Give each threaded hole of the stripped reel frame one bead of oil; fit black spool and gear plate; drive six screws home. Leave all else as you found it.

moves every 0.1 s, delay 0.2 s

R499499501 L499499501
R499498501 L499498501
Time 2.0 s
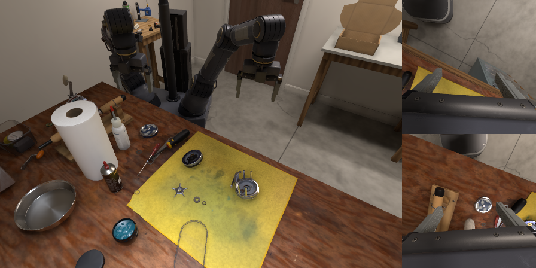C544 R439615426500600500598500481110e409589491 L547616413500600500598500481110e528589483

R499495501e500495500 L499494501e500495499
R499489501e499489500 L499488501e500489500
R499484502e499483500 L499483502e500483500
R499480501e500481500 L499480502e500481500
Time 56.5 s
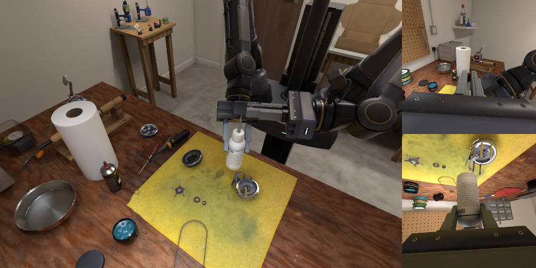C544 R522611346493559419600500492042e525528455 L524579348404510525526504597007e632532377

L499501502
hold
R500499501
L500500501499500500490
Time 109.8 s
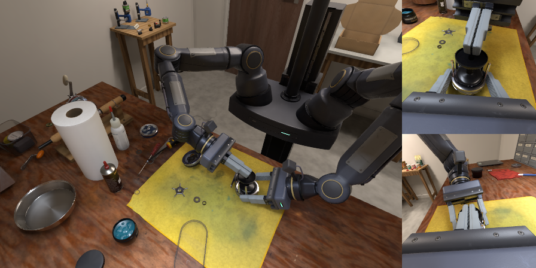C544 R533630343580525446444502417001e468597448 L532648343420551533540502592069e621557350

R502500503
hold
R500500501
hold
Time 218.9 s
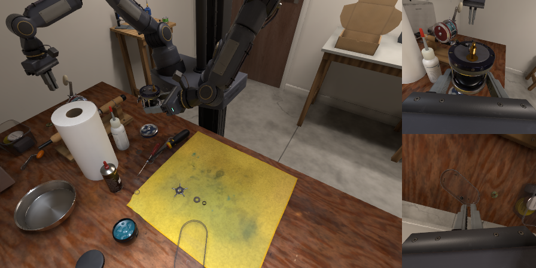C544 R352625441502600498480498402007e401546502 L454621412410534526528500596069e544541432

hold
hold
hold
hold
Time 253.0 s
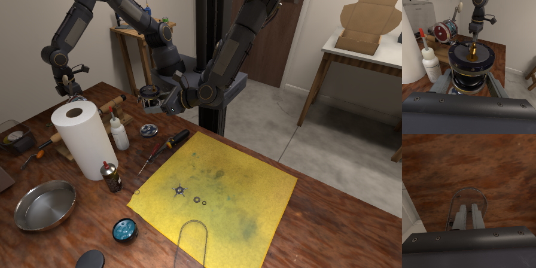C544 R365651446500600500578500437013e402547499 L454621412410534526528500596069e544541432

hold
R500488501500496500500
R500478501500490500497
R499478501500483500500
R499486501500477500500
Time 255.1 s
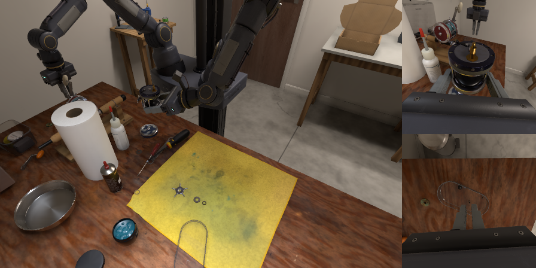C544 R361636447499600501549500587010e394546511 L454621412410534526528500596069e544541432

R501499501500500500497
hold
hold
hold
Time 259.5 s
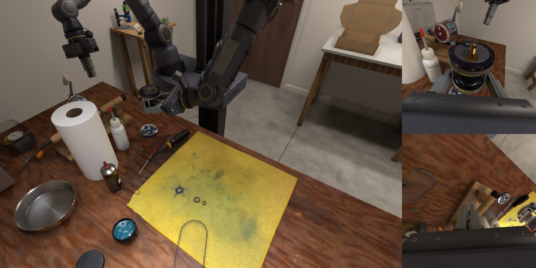C544 R395612445525590464596473500003e410531534 L454621412410534526528500596069e544541432

R529491494500525478500
R529491494500525477500
R528491494500524476500
R528491494501523475500
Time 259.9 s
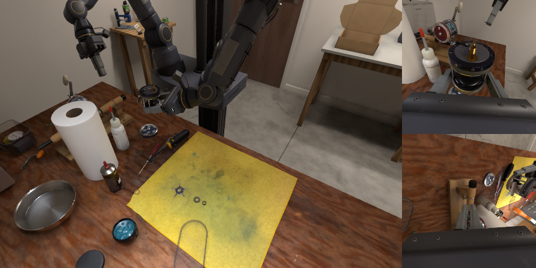C544 R407609442534580451576446465003e412529538 L454621412410534526528500596069e544541432

R528491494502521474500
R528491494502520474500
R528491494503519473500
R528491494504518472500
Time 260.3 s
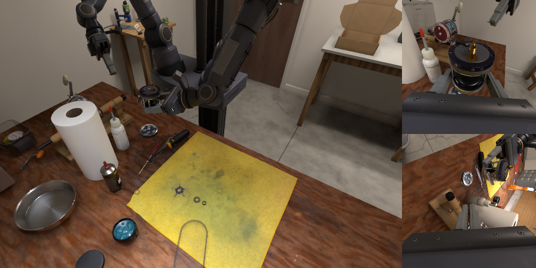C544 R419605439543567439535426443003e414528541 L454621412410534526528500596069e544541432

R528490494504517471500
R527490495504516471500
R527490495505514470500
R528490495505513469500
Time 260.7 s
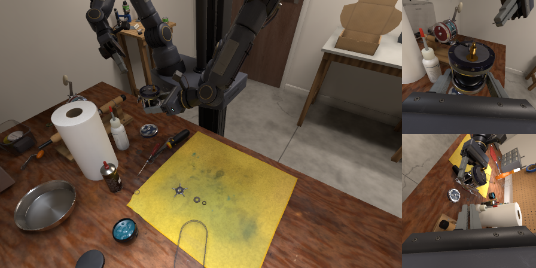C544 R431602436549552430487425435003e414528542 L454621412410534526528500596069e544541432

R527490495505512469500
R527490495506510468500
R527490495506508468500
R527491494506507469500
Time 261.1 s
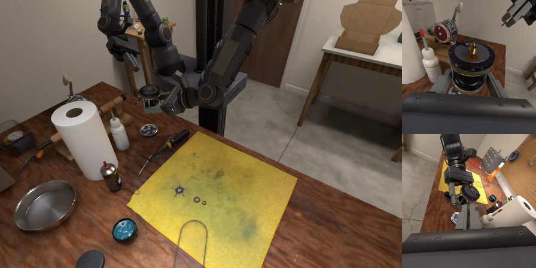C544 R443598433554534423443447437003e413529540 L454621412410534526528500596069e544541432

R527494492506506471500
R527497489505505474500
R523504483503503484500
R519510480501501493500
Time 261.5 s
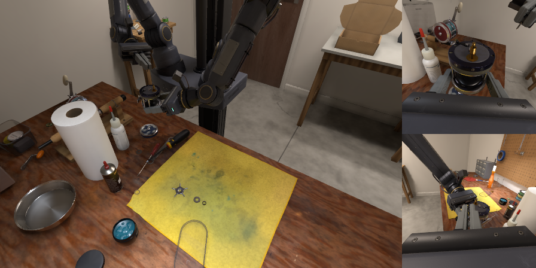C544 R455595430557516419420485441003e411530532 L454621412410534526528500596069e544541432

R511507487500500498500
hold
hold
hold
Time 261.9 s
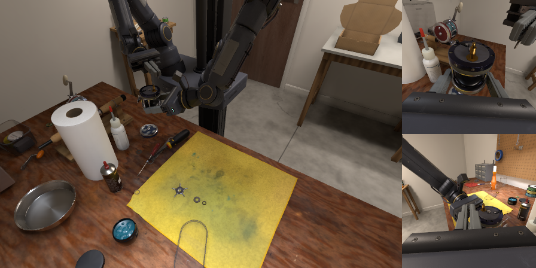C544 R463598423557510418418499443003e409534519 L454621412410534526528500596069e544541432

hold
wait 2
R499499501
hold
hold
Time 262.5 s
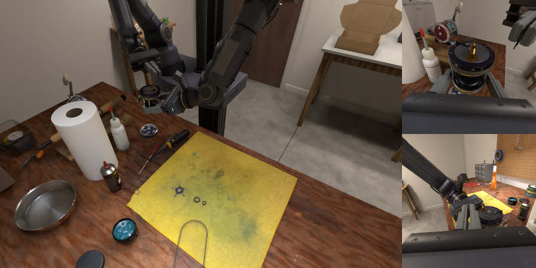C544 R463598423557510418418499443003e409533519 L454621412410534526528500596069e544541432

hold
R492499491500500499500
R483499479
R480499474501500499500
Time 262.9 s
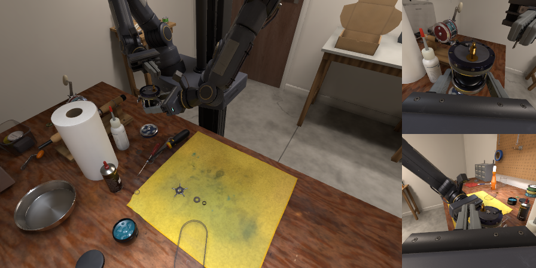C544 R462597422557510418418499443003e409534519 L454621412410534526528500596069e544541432

R481499475
R484501476
R486503477
R492505486
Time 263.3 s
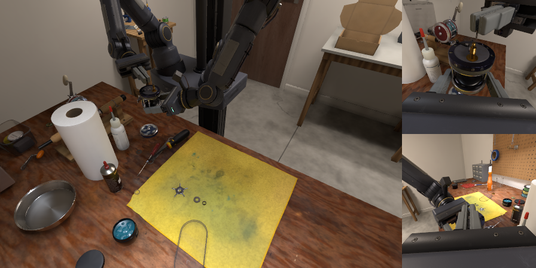C544 R454597411557510418418501443003e405537514 L454621412410534526528500596069e544541432

R497507496
hold
R501501502
hold
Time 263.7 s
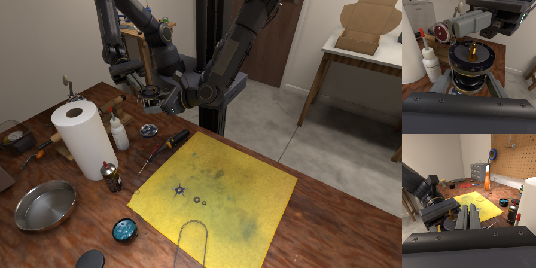C544 R451600405557510418418501443003e403540509 L454621412410534526528500596069e544541432

hold
R500502502501500500496
R500505501502500500500
R500505501
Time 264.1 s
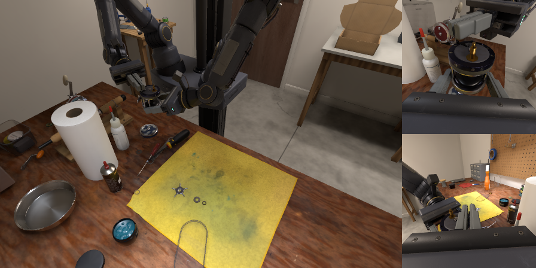C544 R451600406557510418418501443003e403541509 L454621412410534526528500596069e544541432

R500501501500500500509
hold
R500499502500500500497
hold
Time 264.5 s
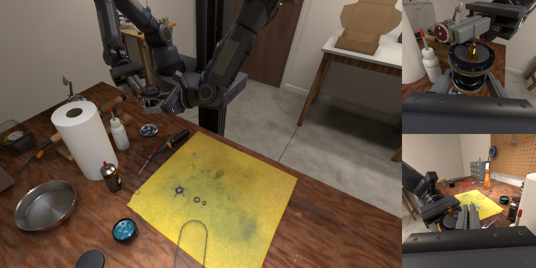C544 R451602406557511418418502443003e403541508 L454621412410534526528500596069e544541432

hold
R500499501500500500509
hold
hold
R501499501
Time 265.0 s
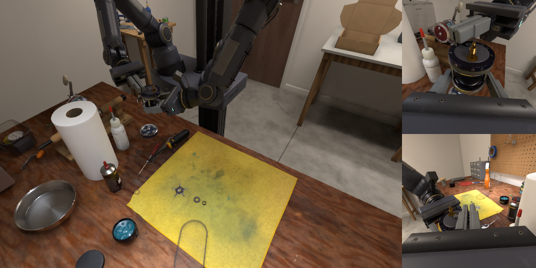C544 R451602406557512418418502443003e403541508 L454621412410534526528500596069e544541432

hold
hold
hold
R501500501500500500510
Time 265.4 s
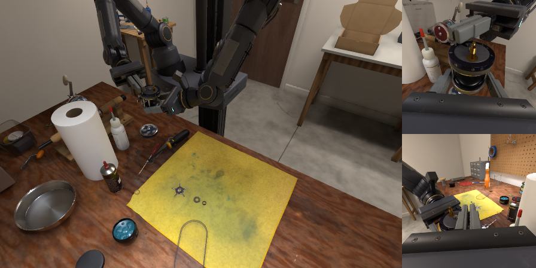C544 R451602405557512418418502443003e403541508 L454621412410534526528500596069e544541432

R501500501500500500509
R500499501
hold
hold
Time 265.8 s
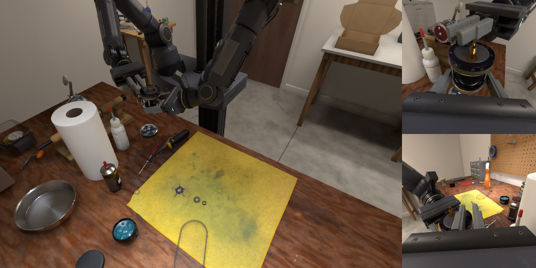C544 R451602405557512418418502443013e403541508 L454621412410534526528500596069e544541432

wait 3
R499490504
R496481508
R487478520
R476482532502500501500
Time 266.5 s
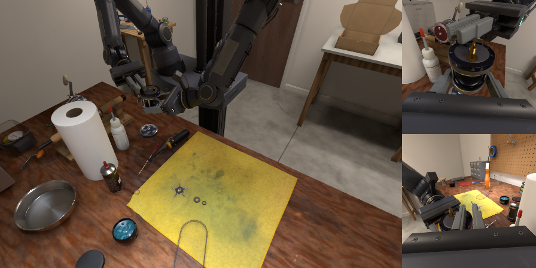C544 R451601406557512418418502443012e403540509 L454621412410534526528500596069e544541432

R466492535508500504500
R461502532514500506503
R459512527519501509500
R456519524523502511500
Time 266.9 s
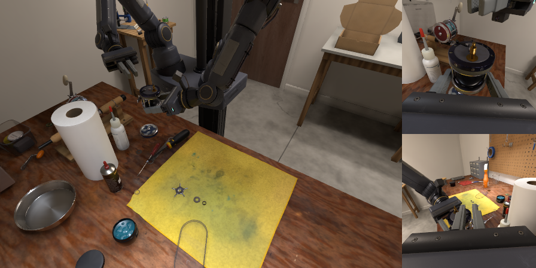C544 R442594417556517419418503443012e405534525 L454621412410534526528500596069e544541432

R454521523524502512496
R453521524525502512495
R454520524525503512500
R452520525525504513500
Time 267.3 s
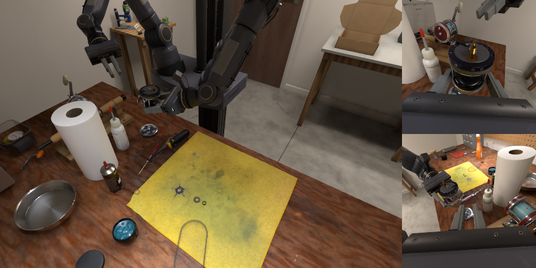C544 R423601427550549428416508447015e410530534 L454621412410534526528500596069e544541432

R453519525524503513500
R453519526524503514500
R454518526524504514500
R453518526524505514500
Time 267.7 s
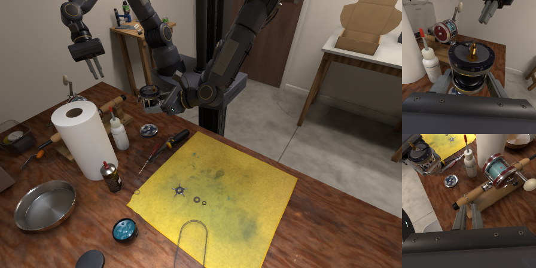C544 R402609438535579450412510454010e412530531 L454621412410534526528500596069e544541432

R452518526523504514500
R455519525522504514503
R461526519519504512500
R469535512514502509500
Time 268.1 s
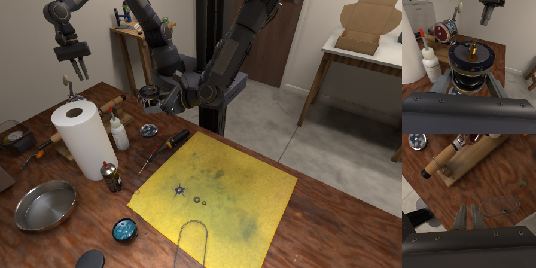C544 R382617448514597479407506463010e412531523 L454621412410534526528500596069e544541432

R479544503508501505500
R489544497503500502503
R497527497500500501496
R501510499
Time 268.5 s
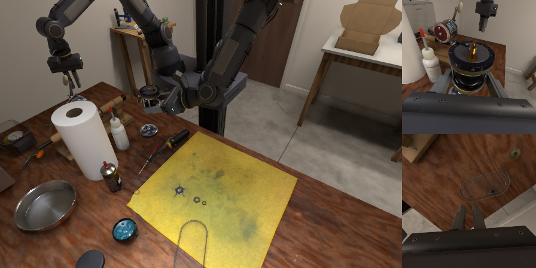C544 R367632453501600500405501468013e409537509 L454621412410534526528500596069e544541432

R501500501
hold
hold
hold
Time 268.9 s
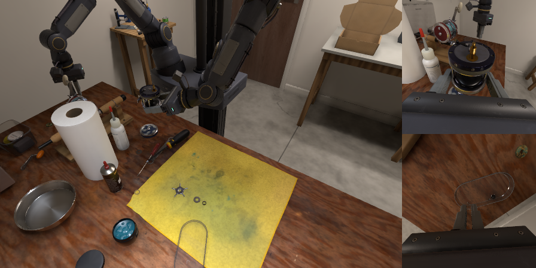C544 R367639452500600500405500468009e408539506 L454621412410534526528500596069e544541432

R501508501500506500500
R501517501500511500503
R500520501500510500500
R500517501500506500500
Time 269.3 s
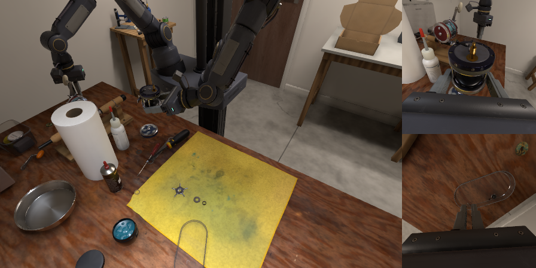C544 R367641452500600500404500473009e408540505 L454621412410534526528500596069e544541432

R500514501
R500512501
R501507501
hold
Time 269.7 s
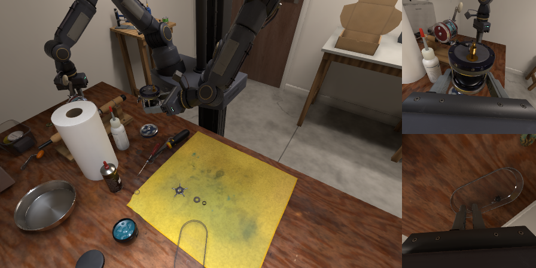C544 R366649452500600501402500481012e406543501 L454621412410534526528500596069e544541432

hold
hold
R500502502
R500503502
R499502501500495500500
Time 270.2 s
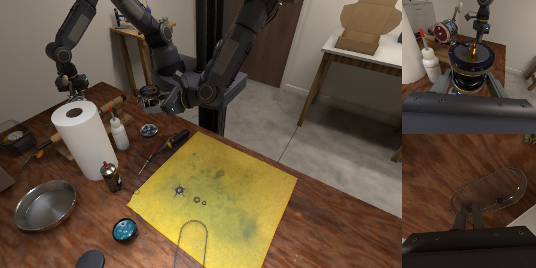C544 R367650452500600501402500481012e406543500 L454621412410534526528500596069e544541432

R499500501500489500500
R499500501500486500500
R500500500499485500500
R500499500499485500500
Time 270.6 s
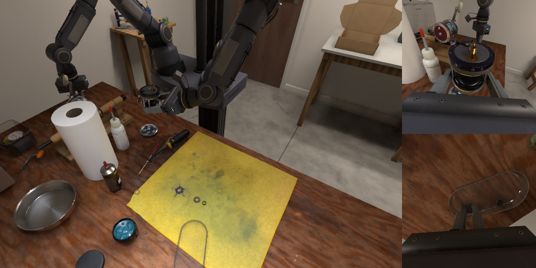C544 R366651453500600501404500470012e405544500 L454621412410534526528500596069e544541432

R500499500500486500500
R500499500500486500500
R500499500500486500500
R500499500500486500500
